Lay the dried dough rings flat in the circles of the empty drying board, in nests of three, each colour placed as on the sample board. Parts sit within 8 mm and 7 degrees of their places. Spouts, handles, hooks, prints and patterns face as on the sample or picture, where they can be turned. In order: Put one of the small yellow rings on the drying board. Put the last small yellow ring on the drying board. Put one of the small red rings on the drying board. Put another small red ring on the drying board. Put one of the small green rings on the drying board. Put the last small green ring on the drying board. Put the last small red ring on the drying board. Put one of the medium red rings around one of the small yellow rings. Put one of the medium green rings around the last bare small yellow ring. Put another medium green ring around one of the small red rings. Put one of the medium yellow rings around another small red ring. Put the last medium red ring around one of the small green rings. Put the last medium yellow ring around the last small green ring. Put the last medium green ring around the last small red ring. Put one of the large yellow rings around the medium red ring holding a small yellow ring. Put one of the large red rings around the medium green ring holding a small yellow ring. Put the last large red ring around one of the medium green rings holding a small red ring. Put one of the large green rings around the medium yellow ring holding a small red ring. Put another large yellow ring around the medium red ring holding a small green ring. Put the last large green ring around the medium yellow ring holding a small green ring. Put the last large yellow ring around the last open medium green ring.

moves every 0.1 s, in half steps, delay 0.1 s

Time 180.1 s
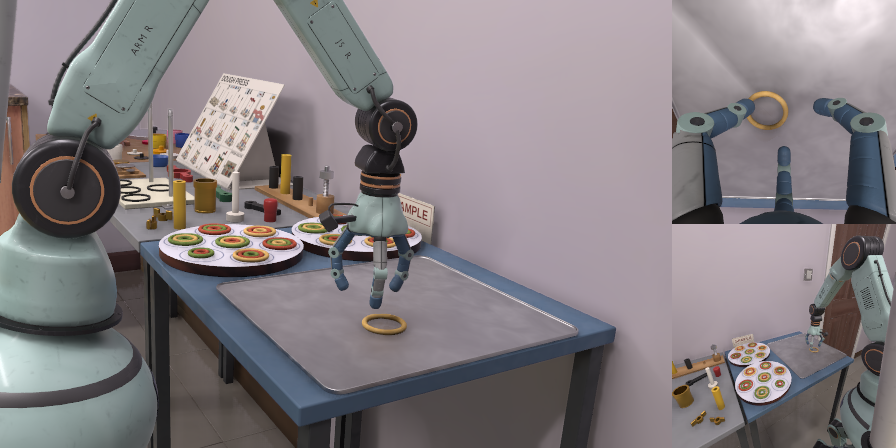C515 R520590492499600500491500600076t500454647i540523647m460523646e463464474

R520528485
R504516495
R500506500
hold
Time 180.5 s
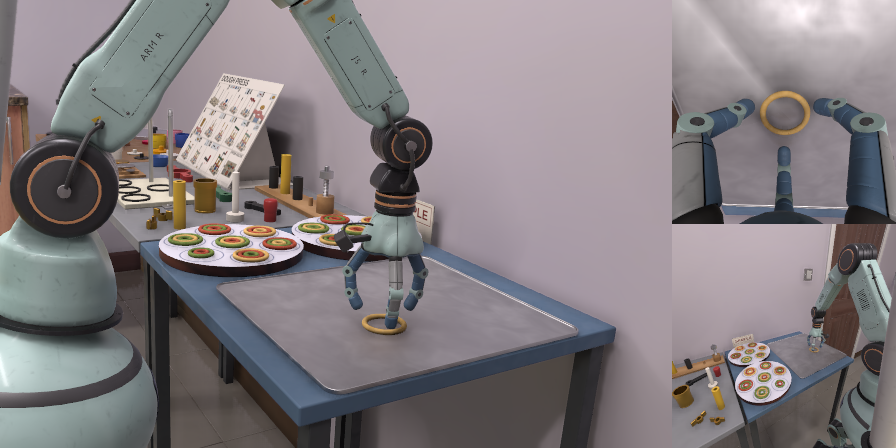C515 R526595487500600500491500600076t500454647i540523647m460523646e469467474

hold
R499512502
R499522502
R500522500
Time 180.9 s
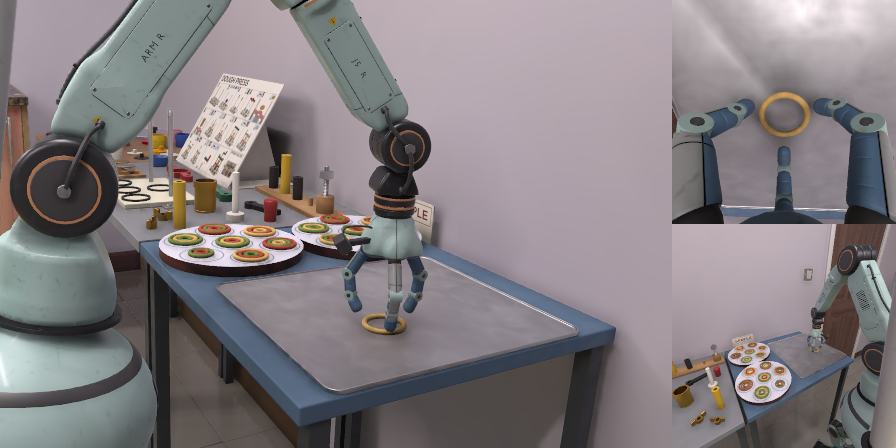C515 R525597488500600500491500600076t500454647i540523647m460523646e470468474

R500518500
hold
R500502500
hold
hold
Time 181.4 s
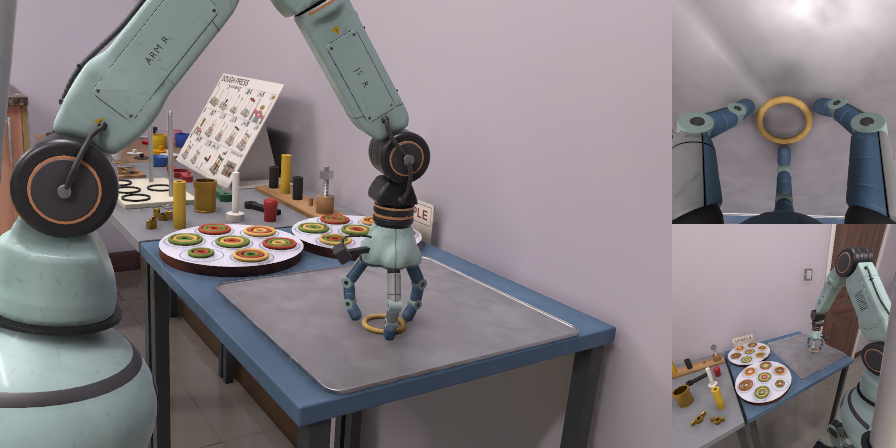C515 R526600488500600500491500600076t500454647i540523647m460523646e472469475

Rt500505500i495498500m504497500
hold
Rt500505500
Rt500505500i496497500m504498500
Rt500505500i496497500m504498500
Rt500501500i496497500m500500501
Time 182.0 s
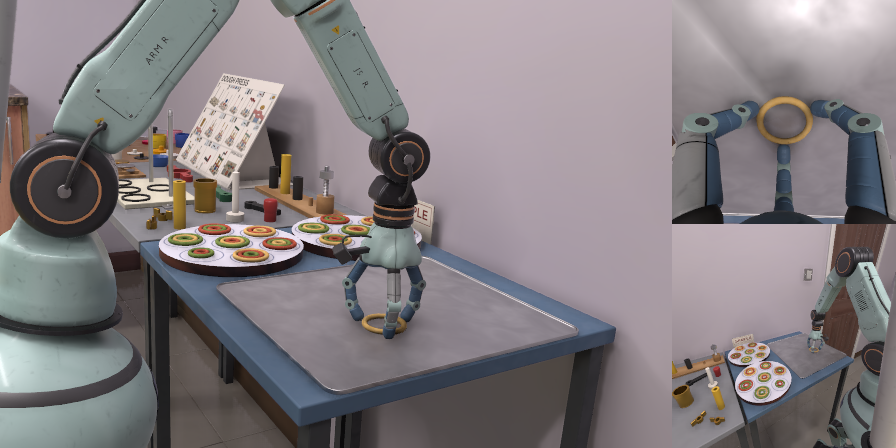C515 R526600488500600500491500600065t500461647i536521647m464521646e472469475

Rt500502499i496498499m503498500
Rt500503499i496497499m504497499
Rt500504499i496498499
hold
R500500500
R500498500
R500492500
R500480500
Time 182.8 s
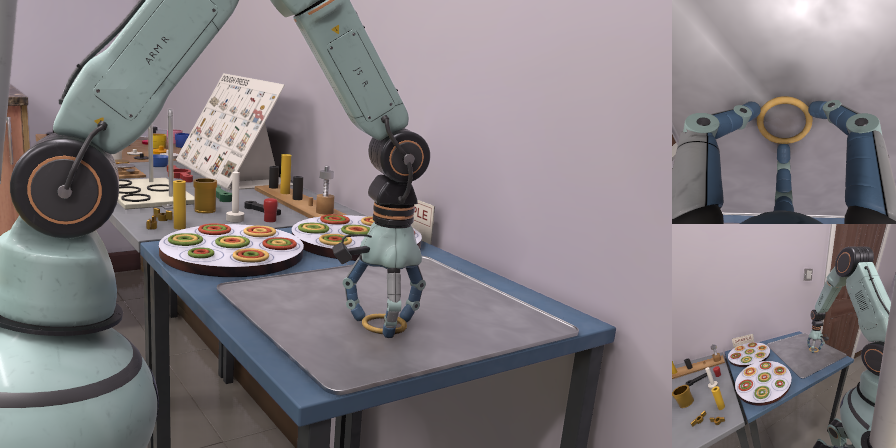C515 R526600488500600500491500600063t500461646i534520647m465520646e472469475

R490464509
R470448524
R447448542
R428466556
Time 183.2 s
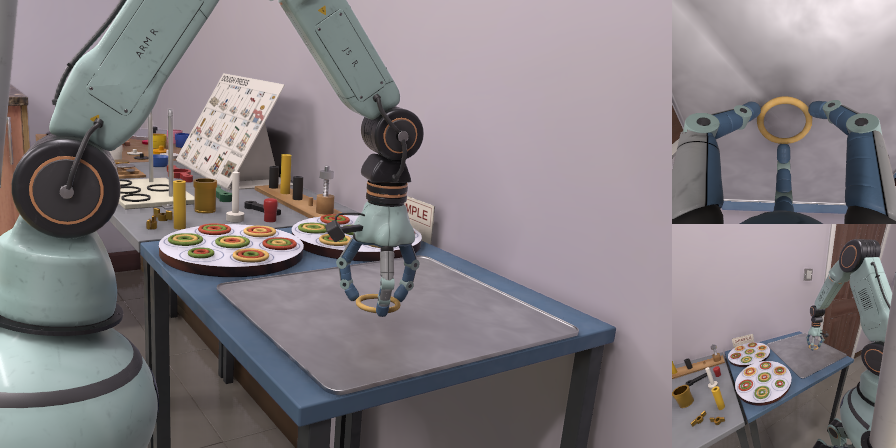C515 R521591491500600500491500600063t500461646i534520647m465520646e466465474

R415484563
R412494566
R414500567
R414502567
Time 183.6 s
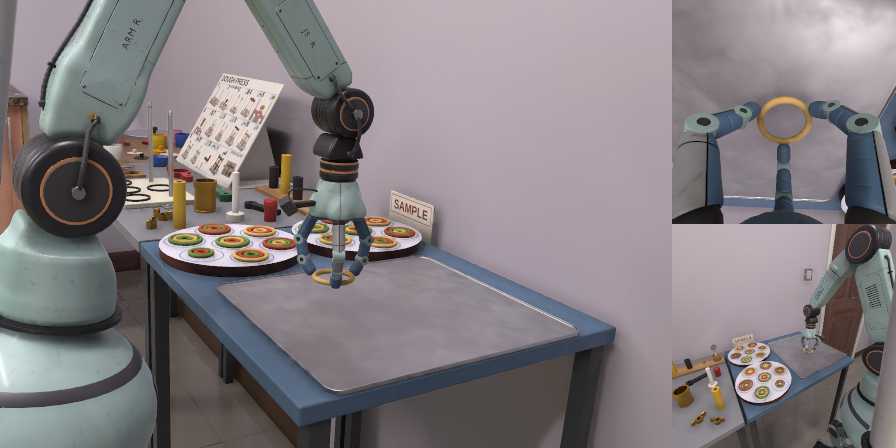C515 R503587505501600499491501600063t500461646i534520647m465520646e453460475

R411500568
R411500568
R413500569
R411502568
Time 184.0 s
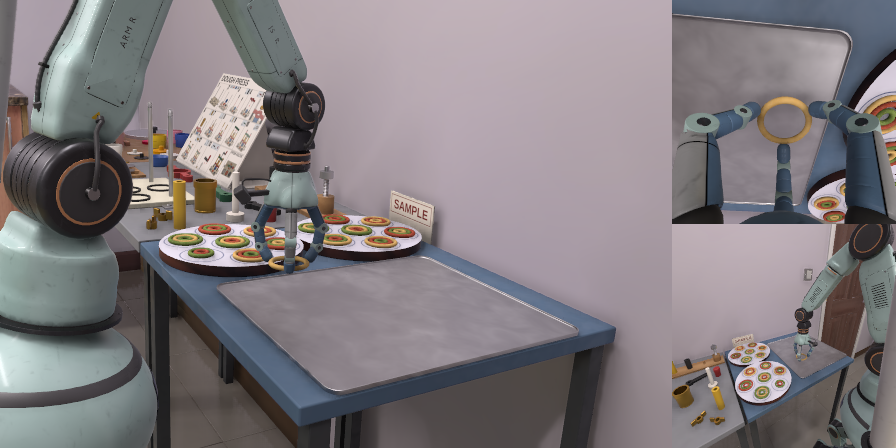C515 R484587520501600499491501600063t500462646i534520647m465520646e447458478

R411502568
R414500567
R413500569
R412502571
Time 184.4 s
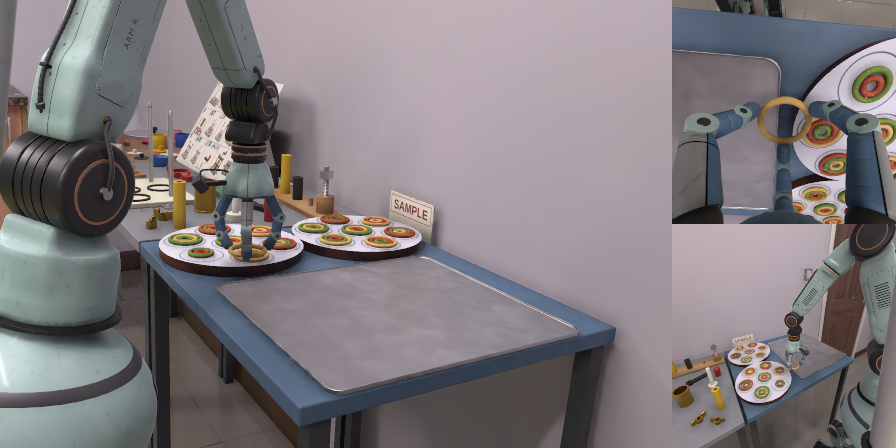C515 R465587534501600500491501600063t500462646i534520647m465520646e442458482

R416506566
R422508564
R439512550
R460516531
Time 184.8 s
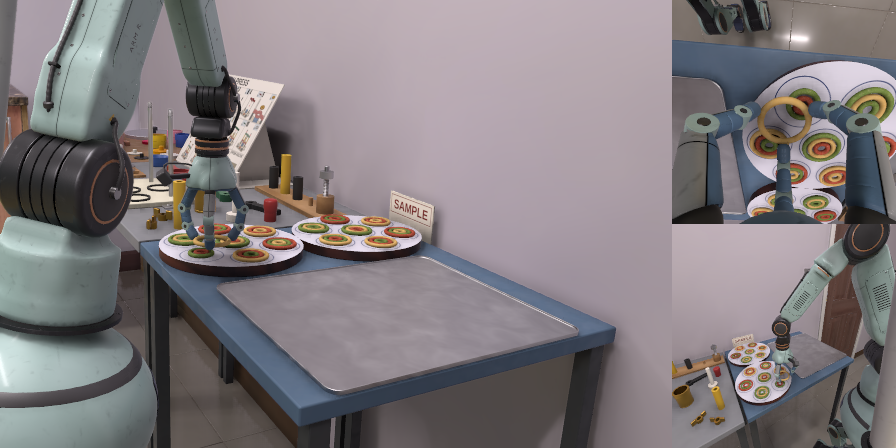C515 R448589548501600500491500600063t500462646i534520647m465520646e439460489

R480514515
hold
R499502502
hold
hold
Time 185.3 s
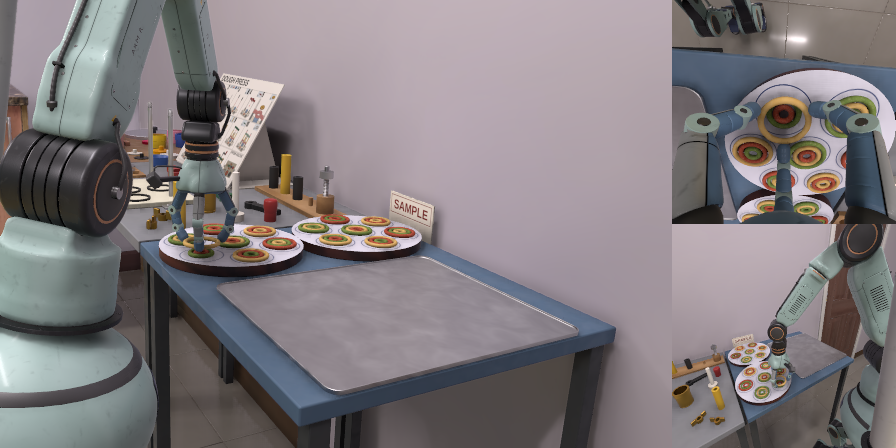C515 R444591551500600500491500600063t500462646i534520647m465520646e438462494

R500508500
R499516497
R499518497
R500516500
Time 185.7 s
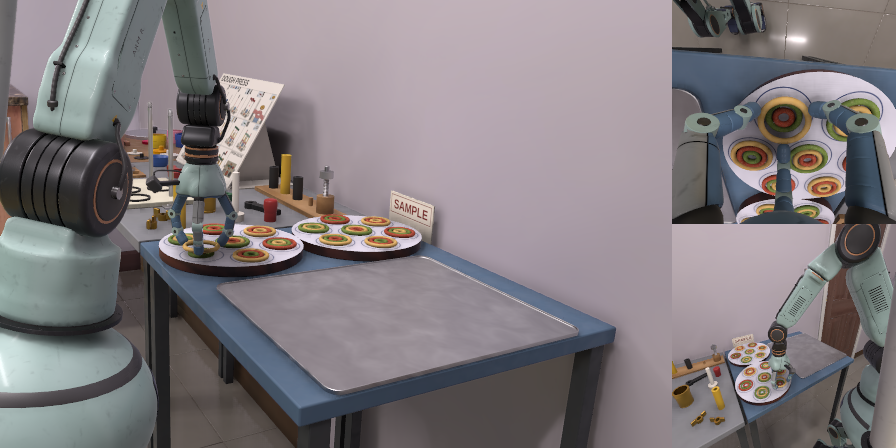C515 R444593551500600500491500600063t500462646i534520646m465520646e438463495

R500514500
R500510500
R500506500
hold
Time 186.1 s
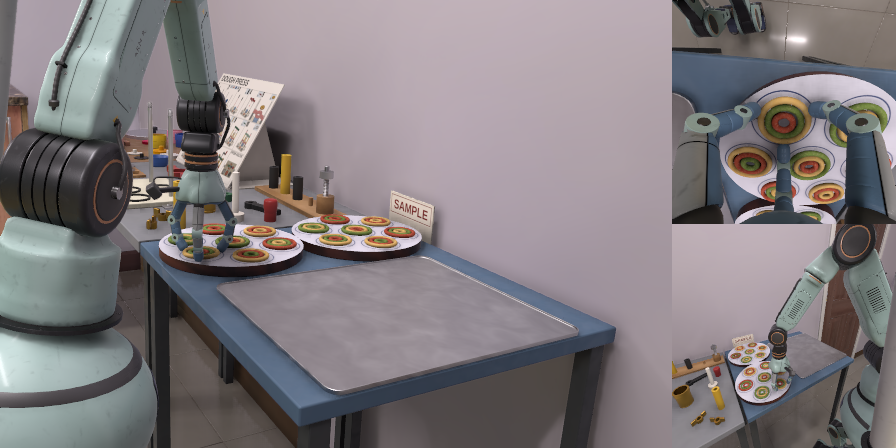C515 R444596551500600500491500600063t500462646i534520646m465520646e439464497

hold
R500500500t500501500i499499500m502499500
Rt500501500i500499500m501500500
Rt500498500i502501500m498501500
R500498500t500496500i504502500m496502500
R500486500t500491500i507504500m492504500
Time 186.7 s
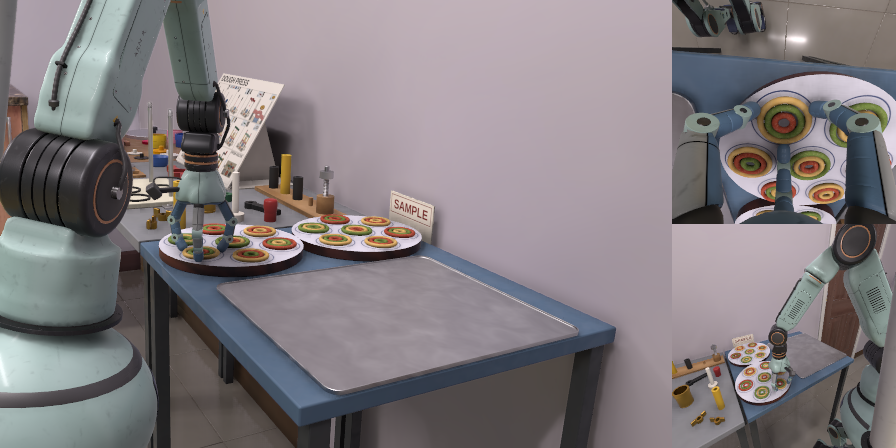C515 R444596551500600500491500600065t500461647i535520647m464520646e439464497

R502472501m495503500
R504446500
R510424498
R526414492
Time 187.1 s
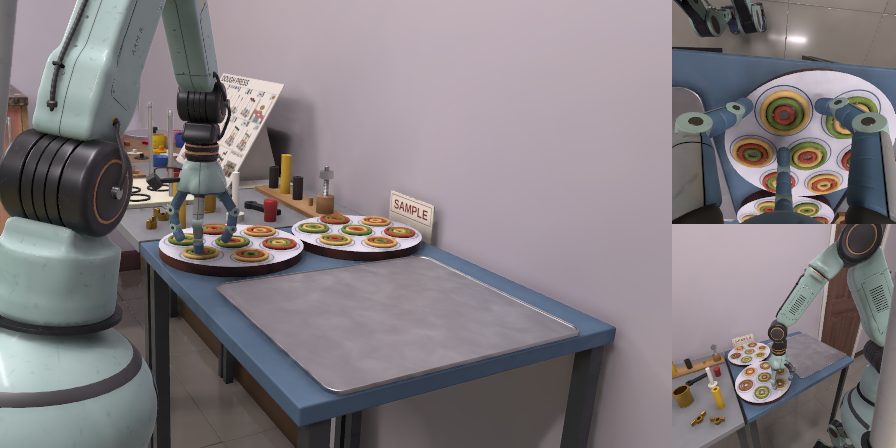C515 R444589551500600500491500600079t500452647i541524647m458523646e438461492

R546414485
R569432482
R584456478
R594480474
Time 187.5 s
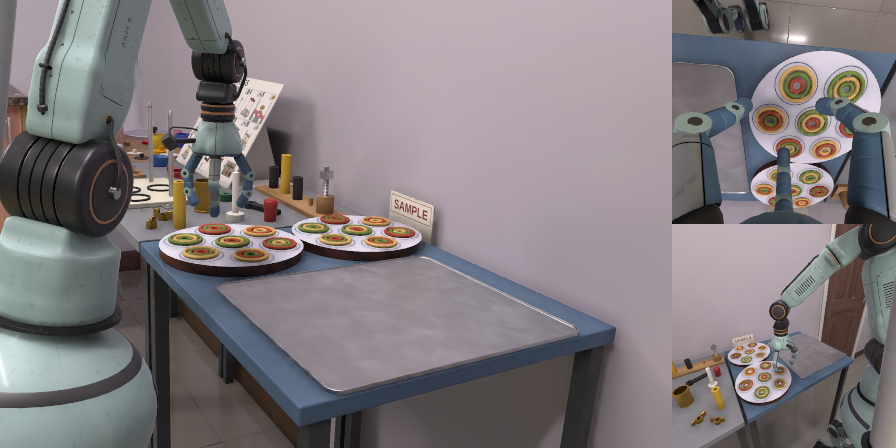C515 R454572548500600501491499600080t500452647i542524647m458524646e437457480

R599494473
R602500472
R601502474
R594502476
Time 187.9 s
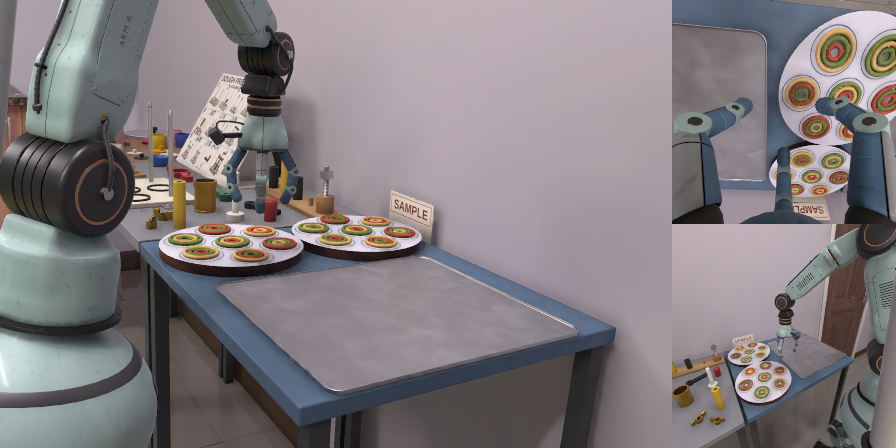C515 R475569542499600500491500600080t500452647i542524647m458524646e441457478

R584500478
R563500482
R537500490
R517502496
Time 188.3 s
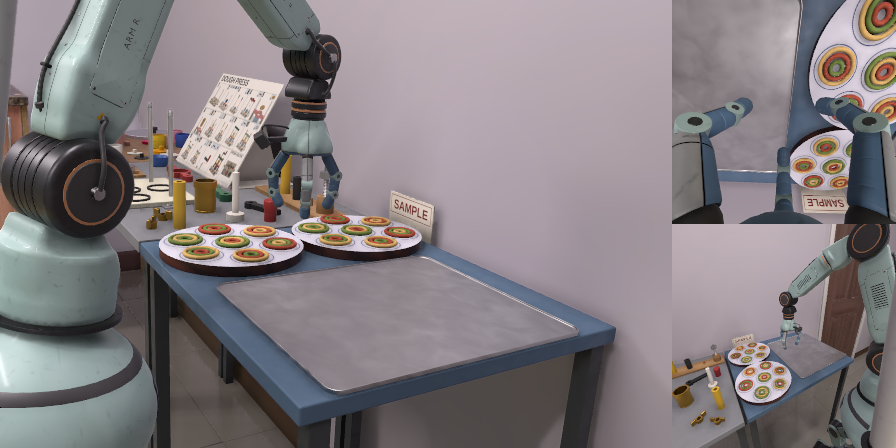C515 R491569538499600500491500600080t500452647i542524647m458524646e446459480

R504502500
hold
hold
hold
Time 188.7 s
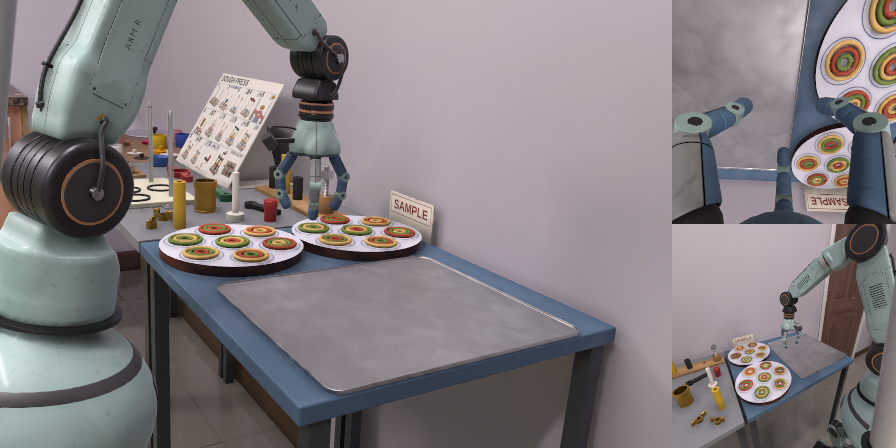C515 R495569537500600500491500600080t500452647i542524647m458524646e447459481

hold
hold
hold
hold
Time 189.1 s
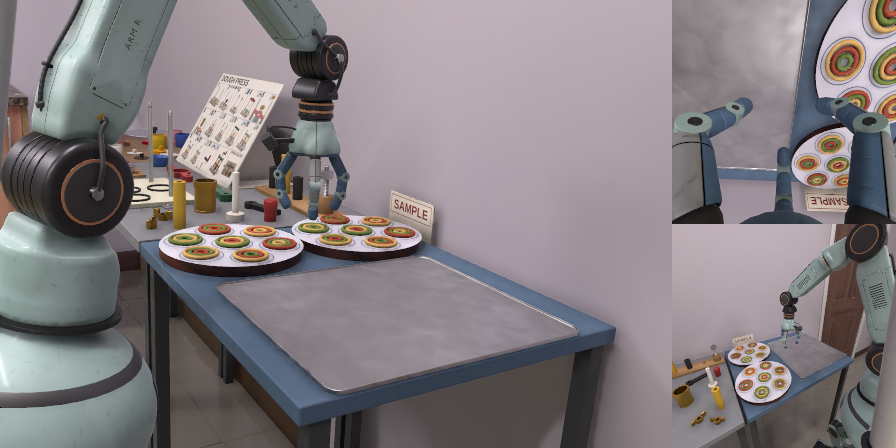C515 R495569537500600500491500600080t500452647i542524647m458524646e447459481

hold
hold
hold
hold
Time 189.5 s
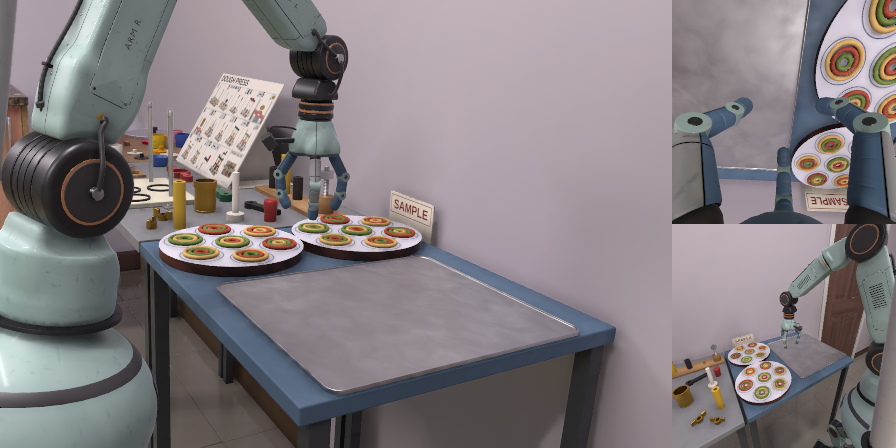C515 R495569537500600500491500600080t500452647i542524647m458524646e447459481

done
